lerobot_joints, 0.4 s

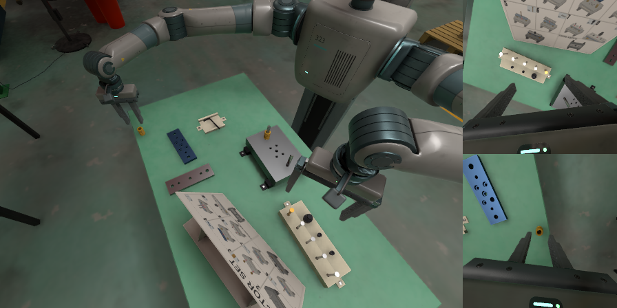R joints 84 53 -80 68 -95 93 -33, 691 -509 91, 0 0 -100, 74 -67 0, 44. L joints 112 43 -97 105 -72 93 -108, 576 223 247, -1 -1 -100, 19 -98 1, 128. Torso joints 692. Base. Camera 843 190 741, -39 -37 -84, -67 74 -1
{"right_j1.pos": 84.5, "right_j2.pos": 53.0, "right_j3.pos": -80.4, "right_j4.pos": 68.1, "right_j5.pos": -95.1, "right_j6.pos": 93.4, "right_j7.pos": -32.9, "right_grip.pos": 35, "left_j1.pos": 111.7, "left_j2.pos": 42.7, "left_j3.pos": -97.2, "left_j4.pos": 104.7, "left_j5.pos": -72.3, "left_j6.pos": 93.0, "left_j7.pos": -107.6, "left_grip.pos": 100, "t1.pos": 692.3, "forward.pos": 0.0, "left.pos": 0.0, "turn_left.pos": 0.0}

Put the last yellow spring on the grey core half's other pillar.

{"right_j1.pos": 82.2, "right_j2.pos": 53.0, "right_j3.pos": -80.6, "right_j4.pos": 68.0, "right_j5.pos": -95.5, "right_j6.pos": 91.0, "right_j7.pos": -34.6, "right_grip.pos": 35, "left_j1.pos": 106.3, "left_j2.pos": 48.6, "left_j3.pos": -99.7, "left_j4.pos": 99.6, "left_j5.pos": -79.1, "left_j6.pos": 90.5, "left_j7.pos": -112.3, "left_grip.pos": 100, "t1.pos": 692.4, "forward.pos": 0.0, "left.pos": 0.2, "turn_left.pos": 0.0}
